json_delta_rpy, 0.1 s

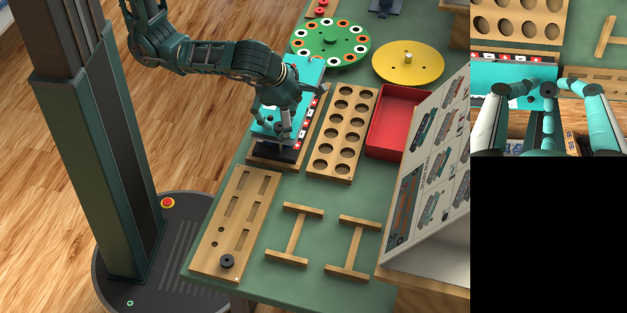R 364 -42 119, 0 -1 -100, -53 -85 0, 35, tips 0 -27 153, 22 13 153, -22 13 153. Base. Camera 563 -1014 1114, -21 64 -74, 97 22 -8

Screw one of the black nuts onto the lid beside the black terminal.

{"arm": {"position": {"x": 0.1, "y": 0.2, "z": 0.4}, "rotation": {"roll": 0.1, "pitch": -0.1, "yaw": 5.5}, "grip": 0.16, "thumb": {"thumb_x": 0.0, "thumb_y": 1.4, "thumb_z": 0.1}, "index": {"index_x": -1.3, "index_y": -0.6, "index_z": 0.1}, "middle": {"middle_x": 0.9, "middle_y": -0.7, "middle_z": 0.0}}}
